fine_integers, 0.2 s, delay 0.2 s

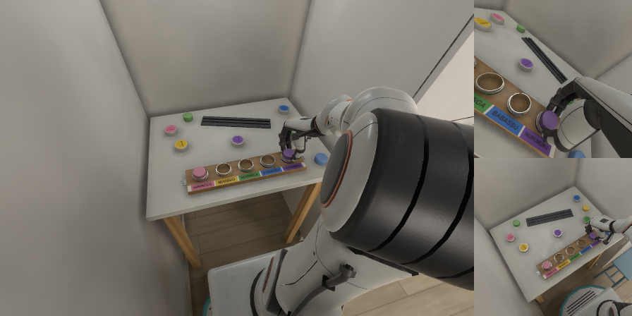R 485 -200 56, -1 0 -100, 100 4 -1, 40, tips 21 35 177, 34 98 178, 8 96 177, -14 60 80, -32 59 72. Camera 17 136 622, 65 -17 -74, -25 -97 0
48543,-19957,5635,-21743,-22568,31,4017,2149,3531,17664,3404,9754,17798,826,9602,17679,-1447,6014,7955,-3163,5890,7240

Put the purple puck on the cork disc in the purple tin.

48520,-19950,5495,-21743,-22561,34,4818,2141,3130,17660,3403,10104,17792,826,10196,17738,-1454,6068,8049,-3062,5881,7309
